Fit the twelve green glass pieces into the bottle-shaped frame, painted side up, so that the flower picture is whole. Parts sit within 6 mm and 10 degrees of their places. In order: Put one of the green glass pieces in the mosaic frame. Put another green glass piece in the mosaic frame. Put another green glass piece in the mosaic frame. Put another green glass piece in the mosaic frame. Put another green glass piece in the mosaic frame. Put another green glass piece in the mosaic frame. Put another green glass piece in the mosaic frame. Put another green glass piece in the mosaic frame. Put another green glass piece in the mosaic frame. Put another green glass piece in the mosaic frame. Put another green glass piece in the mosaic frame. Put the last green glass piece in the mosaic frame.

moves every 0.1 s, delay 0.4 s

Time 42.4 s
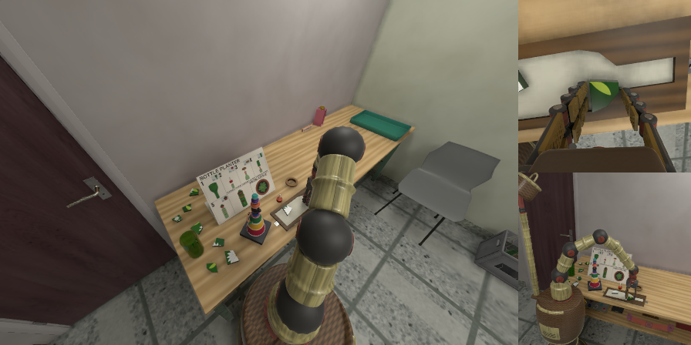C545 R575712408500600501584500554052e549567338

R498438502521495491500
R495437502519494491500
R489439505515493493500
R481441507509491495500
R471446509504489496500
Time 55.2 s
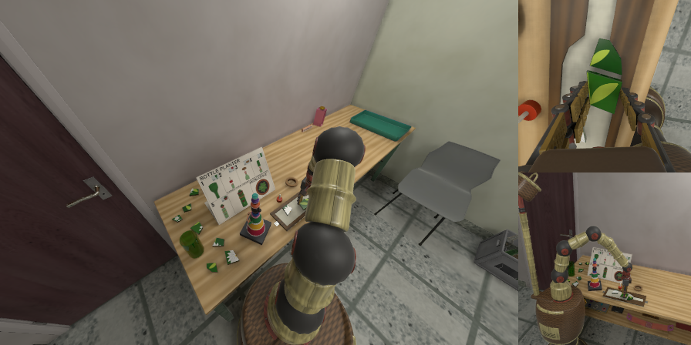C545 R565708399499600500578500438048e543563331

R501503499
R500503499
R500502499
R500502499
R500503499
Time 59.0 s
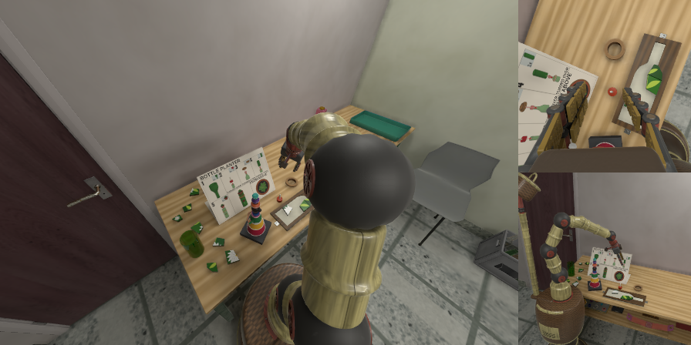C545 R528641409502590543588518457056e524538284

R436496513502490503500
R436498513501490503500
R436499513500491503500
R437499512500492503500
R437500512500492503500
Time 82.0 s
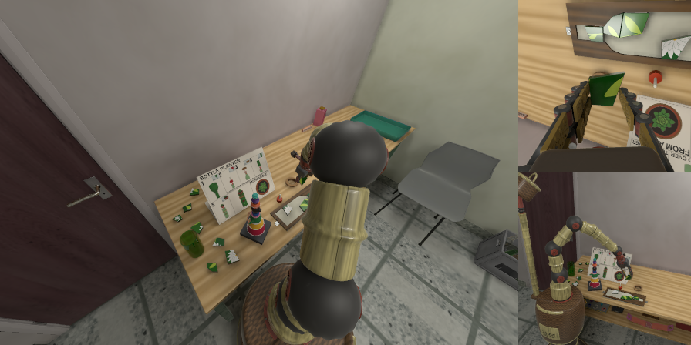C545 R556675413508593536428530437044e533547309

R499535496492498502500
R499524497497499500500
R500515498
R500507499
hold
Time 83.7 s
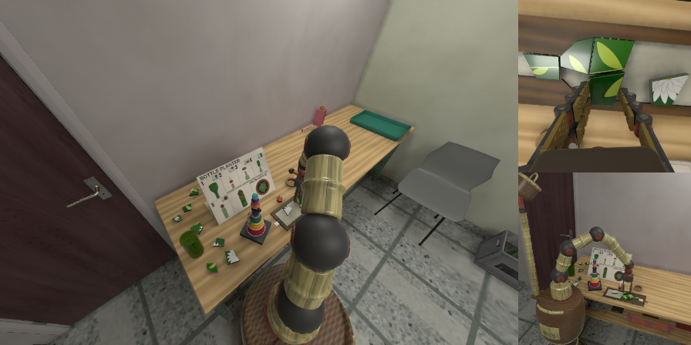C545 R557711411501600501431501428044e540567339

hold
hold
hold
R500499499500500500510
R500499499500500500508
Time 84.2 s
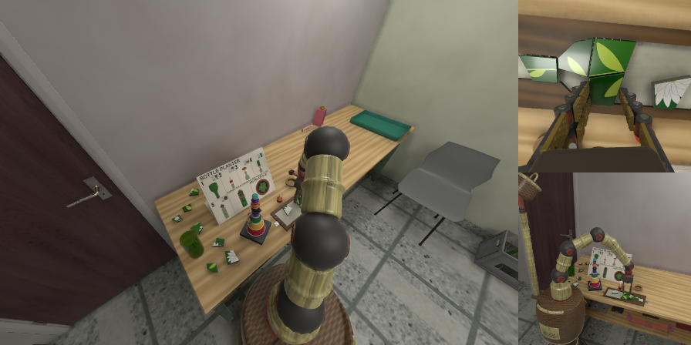C545 R558713411501600501431502428044e540568340

hold
hold
hold
hold
R500493499
R500484499501500500500
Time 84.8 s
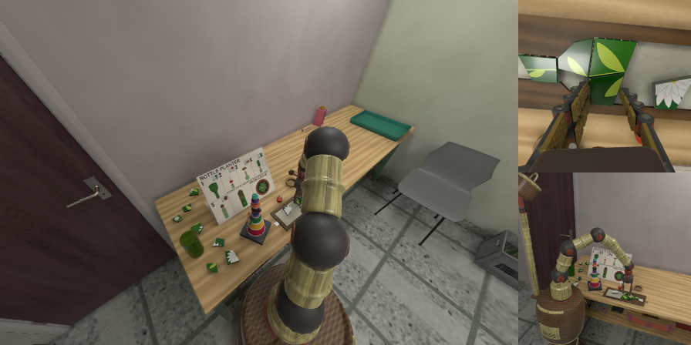C545 R558713411501600501431501428054e541568340

R500471499504500499520
R500459499509501499500
R500449500514501497500
R500443500520501496500
R497440501523500495500
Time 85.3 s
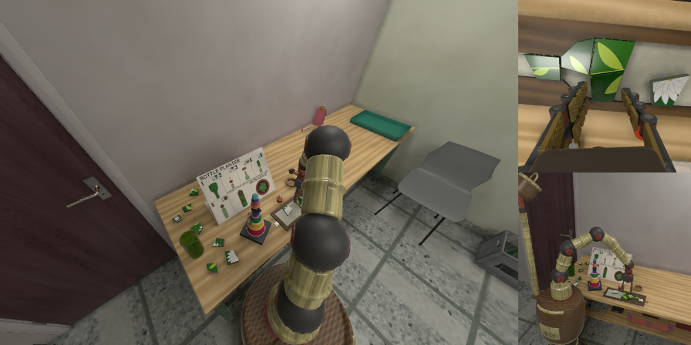C545 R558707411502600504431504428052e539564336

R495438501521500496500
R490439503516499497500
R483441504510498499500
R472446504505496500500
R462451504503494500500
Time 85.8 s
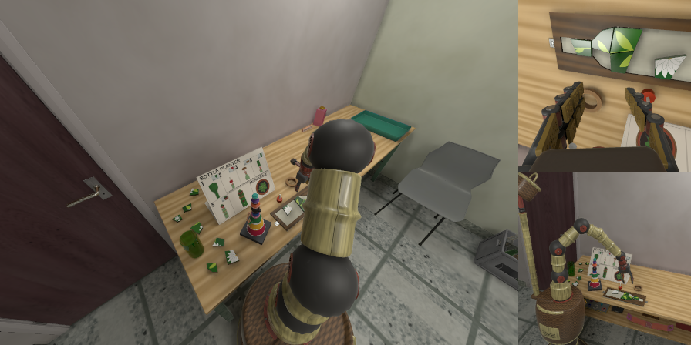C545 R557680412508593535431531434068e534549314

R453460504502492501500
R446468505501490501500
R442475505500490502500
R439480506500490502500
R438485505500489502500
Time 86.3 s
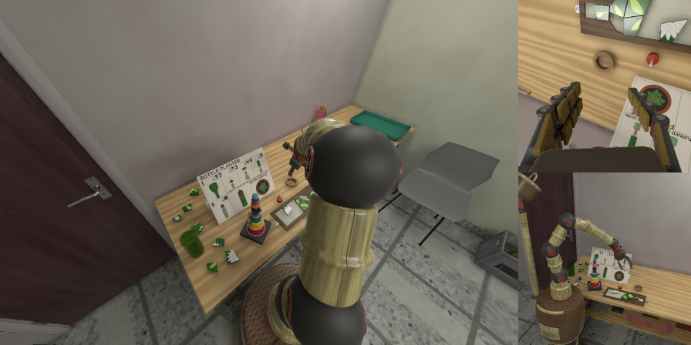C545 R540649415506586550437543435072e526539289

R438488505500489502500
R437491505500489502500
R437492506500489502500
R437494505500489502500
R436495505500490502500
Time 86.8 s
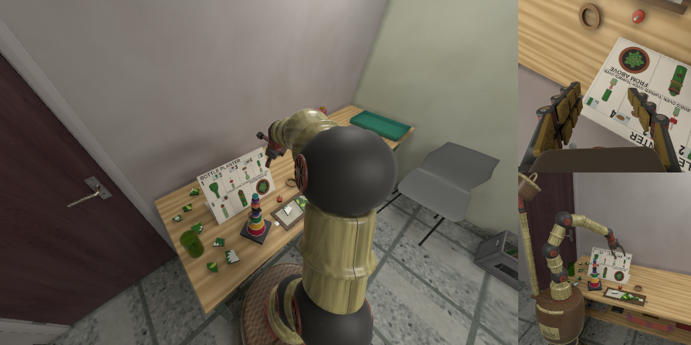C545 R507639418495586551450542424072e522538288

R436497505500491502500
R436498506500491502500
R437499506500491503500
R437499505500491503500
R437500505501492502500
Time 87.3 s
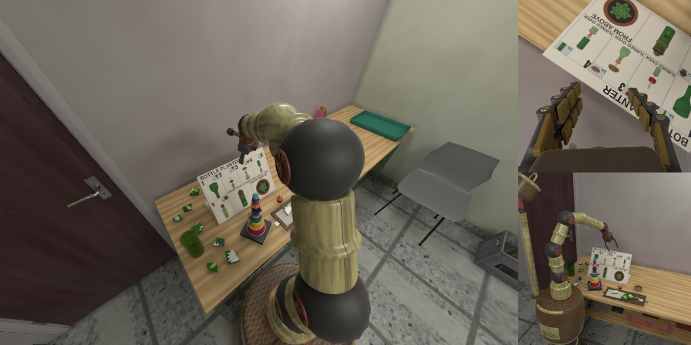C545 R473636422484586549464541417072e516539296

R437500505501492502500
R437501505500493503500
R437501506500493503500
R437502506501493502500
R437502506501494502500
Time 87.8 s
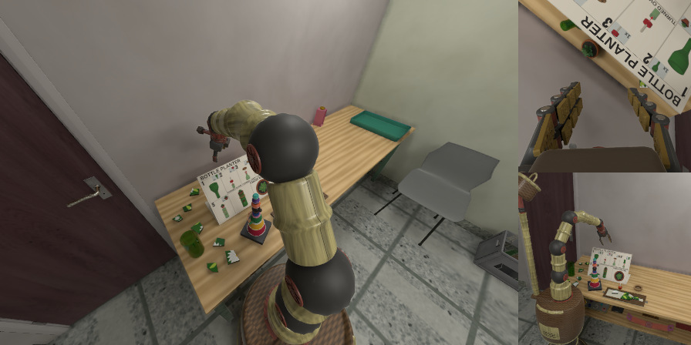C545 R439636425475585547476541412072e505543306

R441509505500495502500
R448520504499495502500
R462536502494497498500
R480550501487499492500
R494555500483500487500
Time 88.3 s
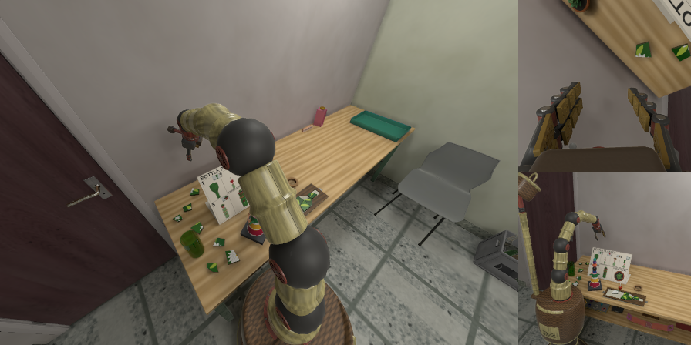C545 R406637429468584544485541410072e489552318

R499551499481500485500
R501544498481501485500
R502548497483501487500
R503556497487501489500
R503559498492501494500
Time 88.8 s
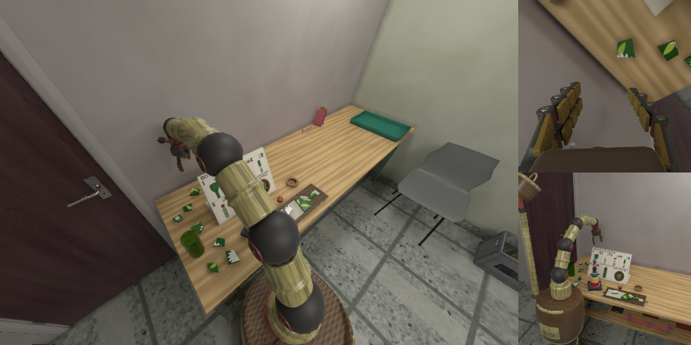C545 R395662429483596521492520402072e472573336

R502556498497501498500
R503546498
R503537498501501501500
R502528499
R501520500
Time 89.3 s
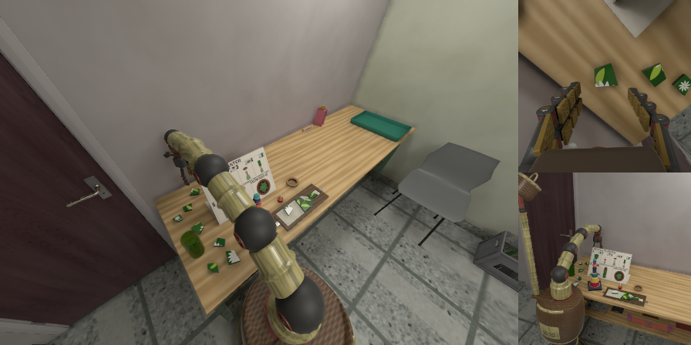C545 R395692428500600500491500400072e461600348

R501510500
R502502499
hold
hold
hold
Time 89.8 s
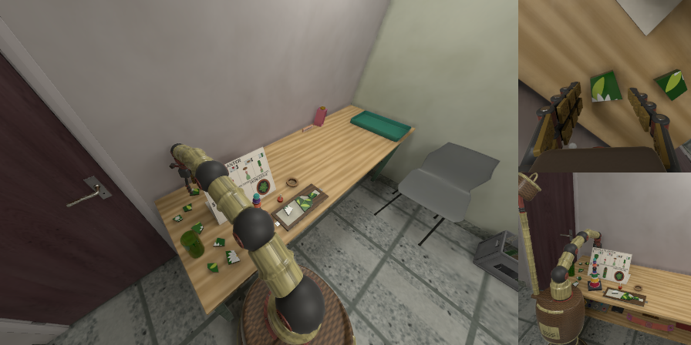C545 R395707428499600500490500400072e460606350

hold
hold
R503498500
hold
hold
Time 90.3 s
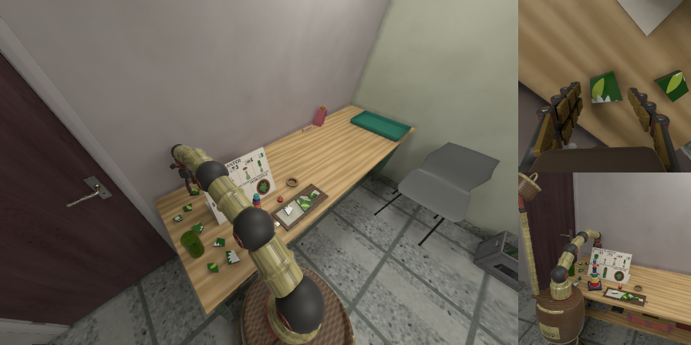C545 R395707428499600501490500400072e460606350

hold
R502503499500500500492
R503508499500501500500
R503512498
R502511499
R502509499
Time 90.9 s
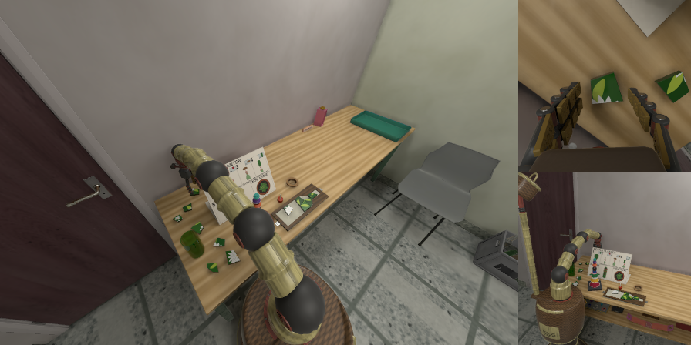C545 R395707428499600501490501400072e460606350

R502506499
R502503499
R502500499500500500484
R501499499
hold
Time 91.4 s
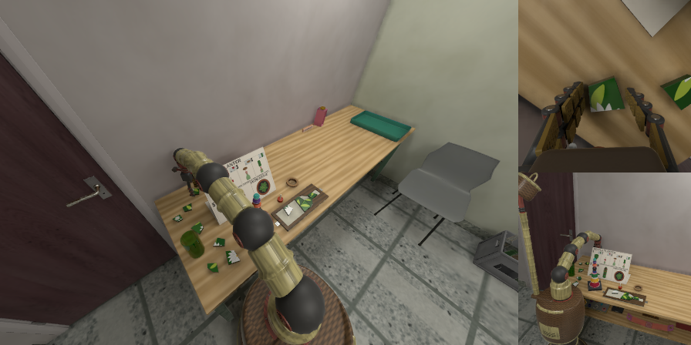C545 R396714428499600500489500401064e460609351

hold
hold
R502498498
hold
hold
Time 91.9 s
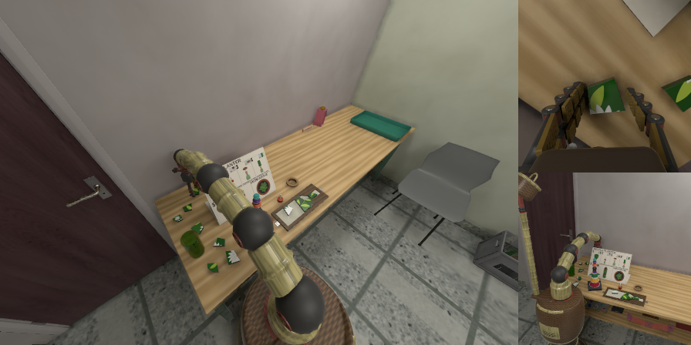C545 R396715428500600500489500401063e459609351

R501498500
R501498500500500500495
hold
hold
R502489499
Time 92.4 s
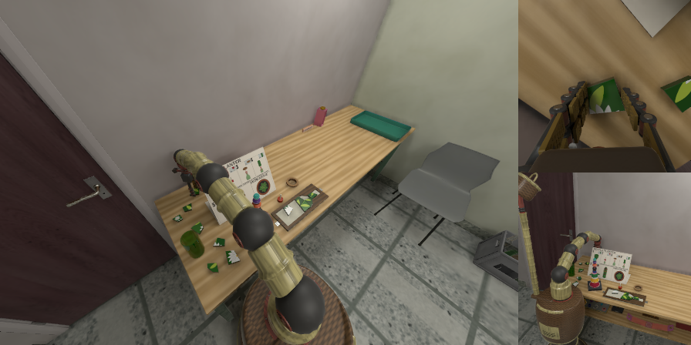C545 R396715428500600500489500401051e459609351

R502478499501498500500
R501463500501492500500
R501454499500487500500
R500445500500482500500
R501441500502478501500
R501440501508477505500
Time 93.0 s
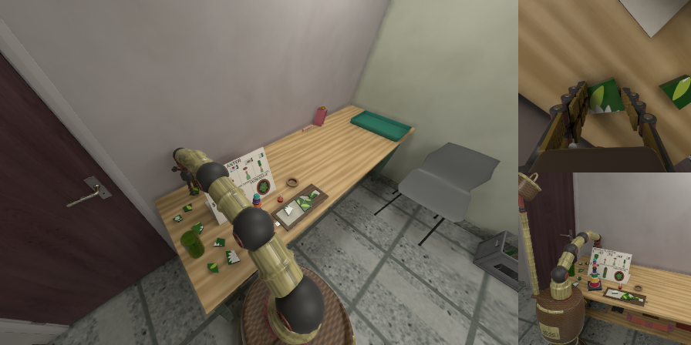C545 R396709428500600501492501400051e461604349

R501443500514477509500
R501445500520478512500
R501448501523479512500
R502449501524479510500
R502448501523478506500
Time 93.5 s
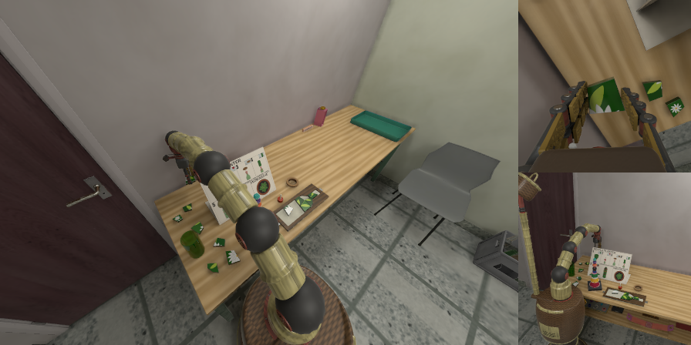C545 R396680428494599509529511405051e468582340

R505446500519477500500
R511446498514477493500
R527458493510477489500
R545476487509478486500
R555489484509478486500
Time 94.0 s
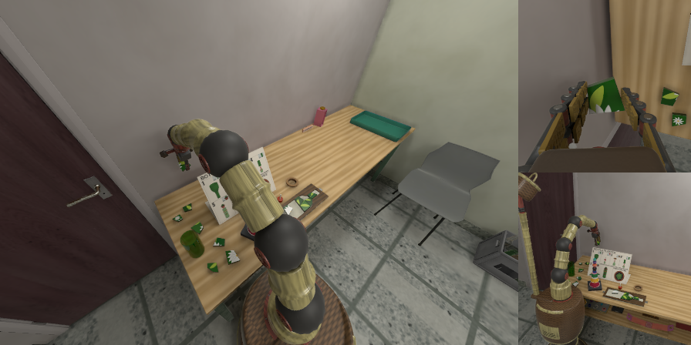C545 R396652429467585541559553438051e483558322

R558493482509478485500
R558497482508478484500
R557499483508478484500
R557500483507479484500
R557499483507479484500
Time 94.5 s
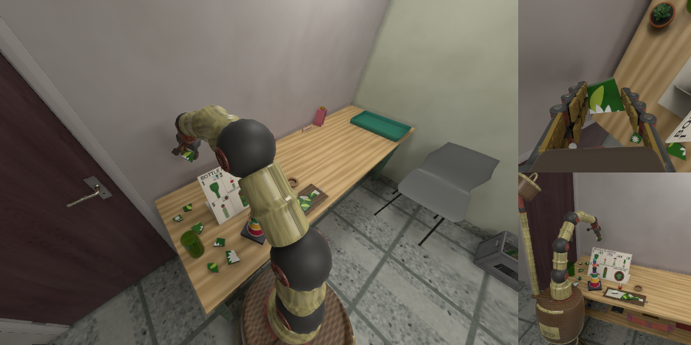C545 R415637423467584544588544481051e498546309

R557498482507479484500
R558500482506479483500
R558501482506479483500
R557502483506480483500
R558503482505480483500
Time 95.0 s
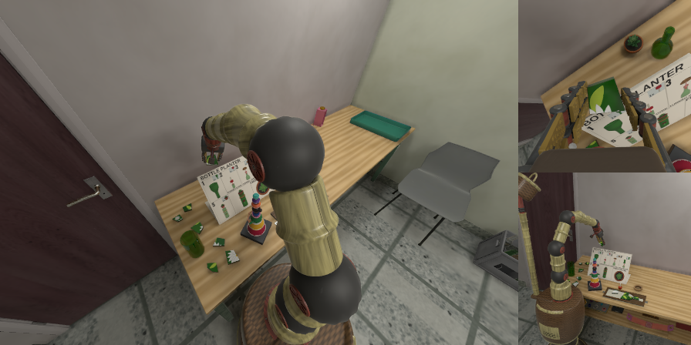C545 R446636414474585546595516525051e512540295

R558505482504481483500
R558507482503482483500
R558509482503482483500
R558512482502483484500
R557515482501484484500
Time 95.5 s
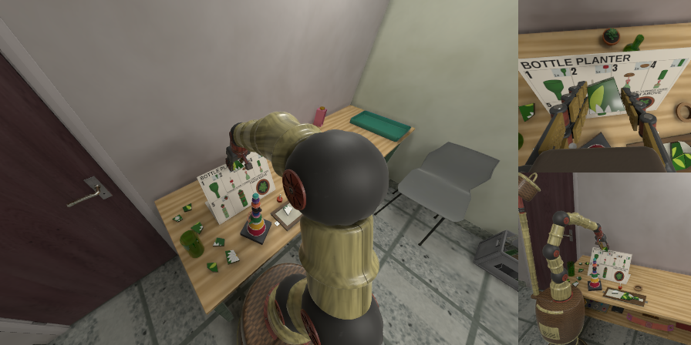C545 R476638404482586547578483560051e521537280

R555521483500484484500
R553527483499484484500
R547536485497484485500
R540543487495484486500
R529551489491482488500
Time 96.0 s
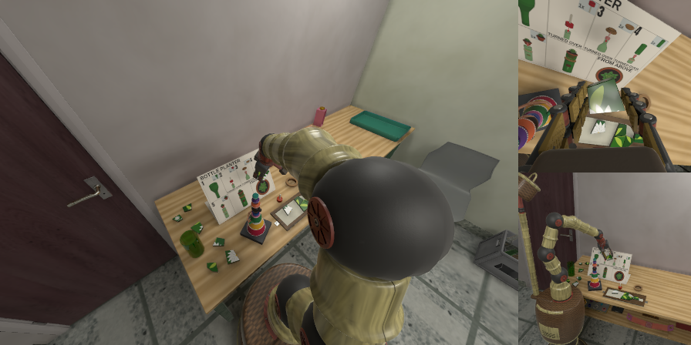C545 R506645395492588547546461580051e524537271

R520555491487481489500
R512556494483480492500
R506555495480479495500
R503552496481480497500
R501549497484482498500
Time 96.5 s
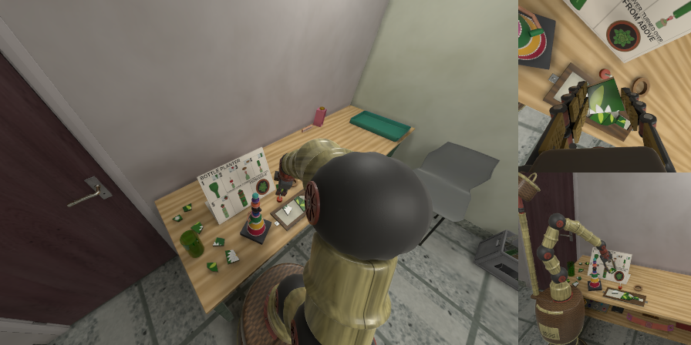C545 R527668389500593537507463593051e525540285

R501541497490486499500
R500533496495491499500
R500523497498495500500
R500516498
R500507499
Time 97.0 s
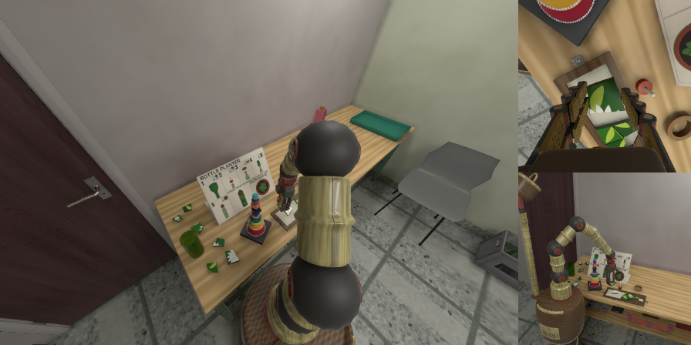C545 R529698387500600503469497595051e526552317

hold
hold
hold
hold
hold
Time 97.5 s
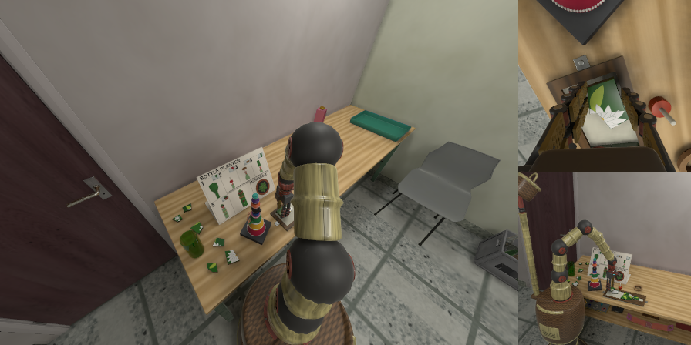C545 R529709386500600500463500593051e527556323

R499498499
hold
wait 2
R498500498501500500500
R497503498502500500500
R498504499
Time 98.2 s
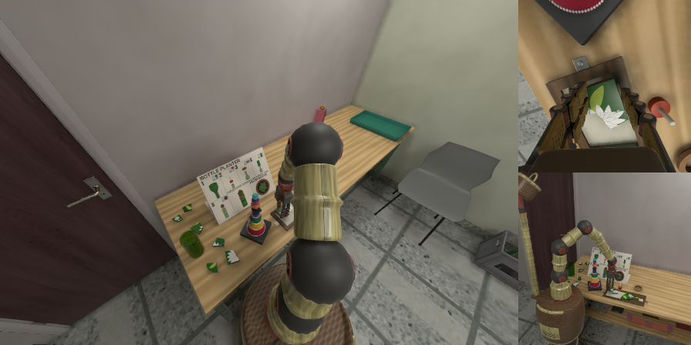C545 R529708386500600500463500593051e527556323

R499503499
R500503499
R501503499
R501503499
R501503499
R500502499
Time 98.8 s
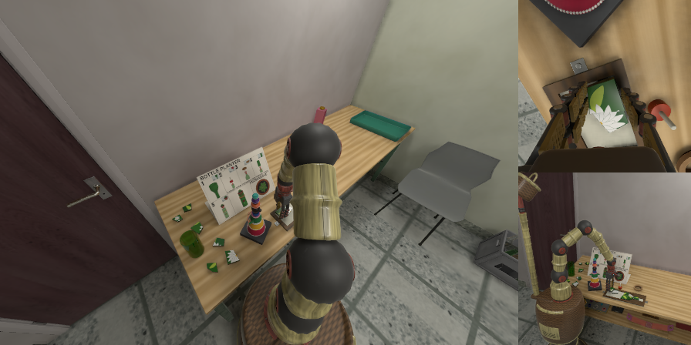C545 R528711386500600502463498593051e526557324

R500501499
hold
hold
R500498498
hold
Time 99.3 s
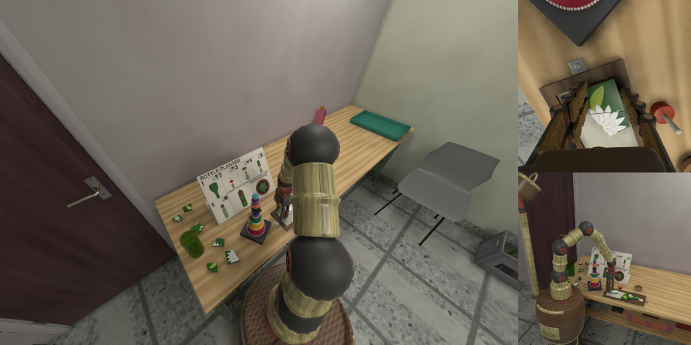C545 R529713387500600502463498593051e526559326

hold
hold
R500498499500500500510
R500498499500500500508
hold
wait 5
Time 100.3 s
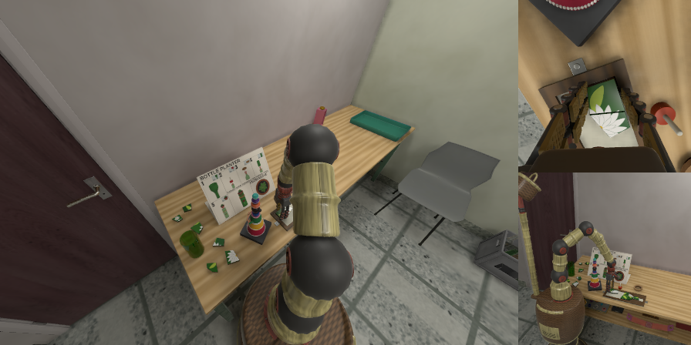C545 R529714387500600502463498593054e527559326

R500493499
R500484499501501500500
R500470499503502500508
R500457499507504500500
R500447500510506500500
R500440501513507500500
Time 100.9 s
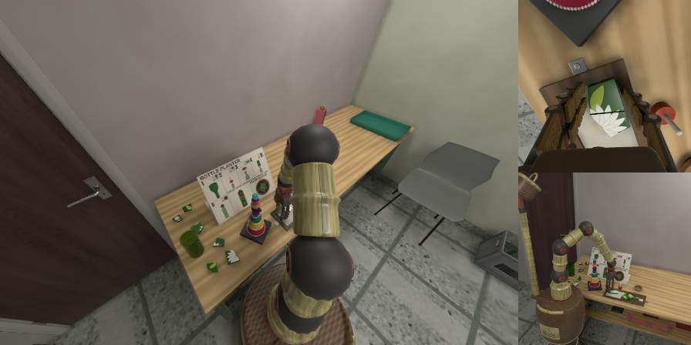C545 R529713386500600502463498593059e526558325

R500436501512507500500
R499435501509508501500
R499436502504508502500
R499436503501509502500
R499436503500509503500
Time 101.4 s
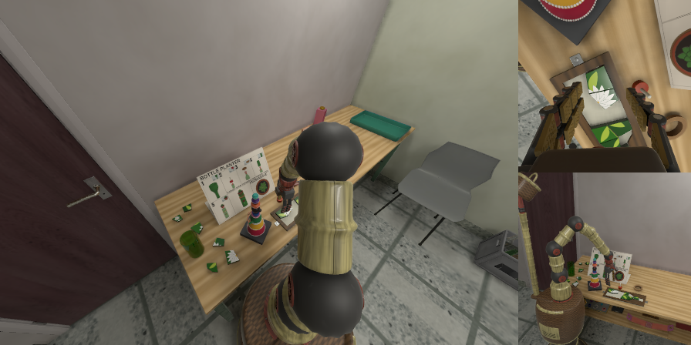C545 R529686387501598520473481594067e525543297

R499436504499509503500
R499435506499509503500
R497436510500509503500
R494438516502509503500
R491441524505508503500
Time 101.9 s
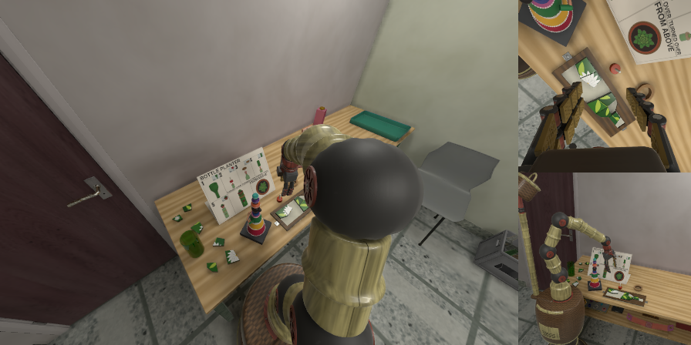C545 R528651388501596526489474596067e524536277

R486452535507507503500
R479467546507506504500
R468482547507504504500
R454491540508502505500
R443495525509500506500
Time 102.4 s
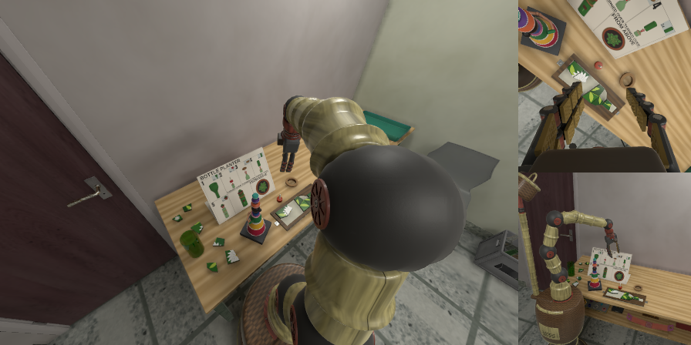C545 R525617397501595531506469595067e524534275

R438496511508499507500
R435496502507498507500
R434497497505498508500
R435499494503498508500
R435500492501497507500
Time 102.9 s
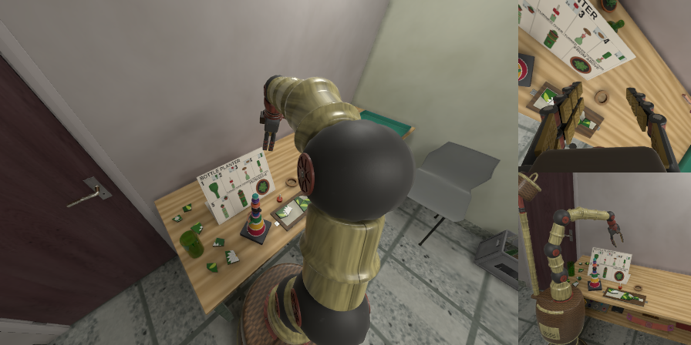C545 R506610415496591542514459590067e522534283

R435501489499497507500
R435501486498498507500
R436501483497498507500
R437500481497498506500
R439501478496498506500
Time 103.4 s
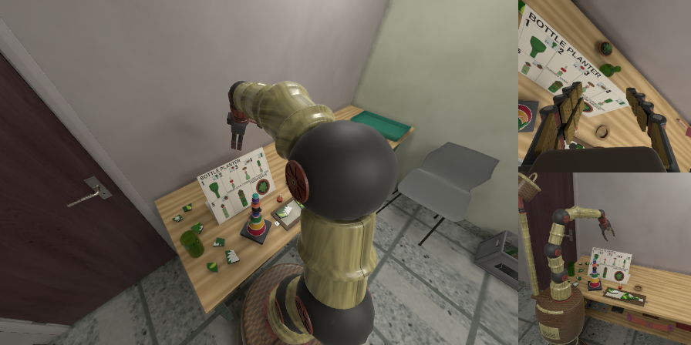C545 R467609414482586548517454587067e518535286

R440502473496498506500
R445502466496498506500
R452503458496498505500
R466507450495499505500
R483513443494500504500
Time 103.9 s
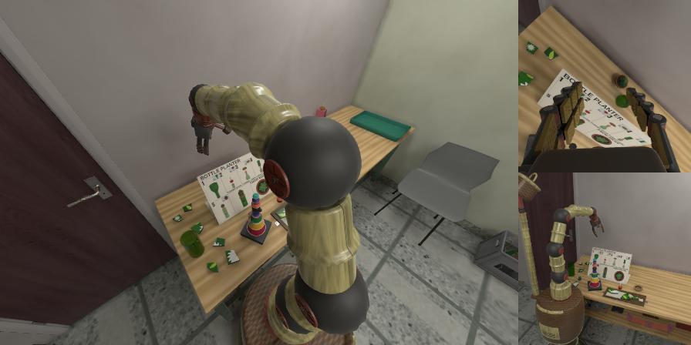C545 R434609404472586543520461590067e511536289

R496525446491501500500
R502540457485503493500
R502554470480505486500
R501560481478506481500
R501561488480507481500
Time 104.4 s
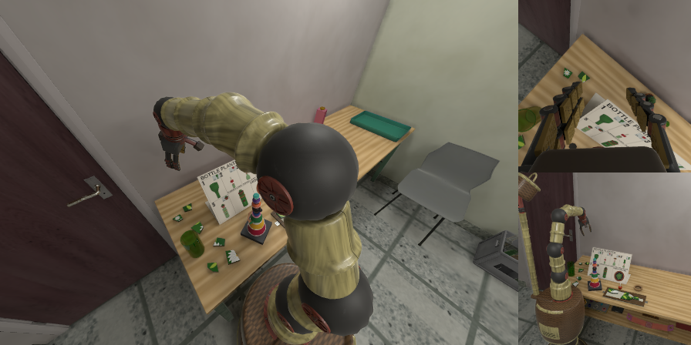C545 R416614379466587536523470593067e513535282

R503562491484508485500
R505562492490509491500
R505562494496509496500
R503562496499508500500
R502563498500508501500
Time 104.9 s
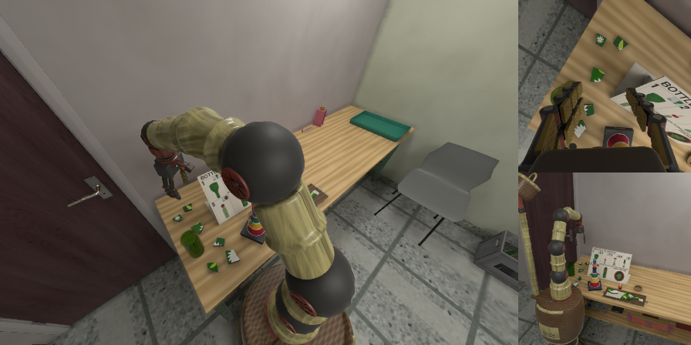C545 R416644367494600506529496595067e493543299

R502562499501508501500
R502560500501508500500
R502553500500507500500
R502544500500505501500
R502534500501503501500
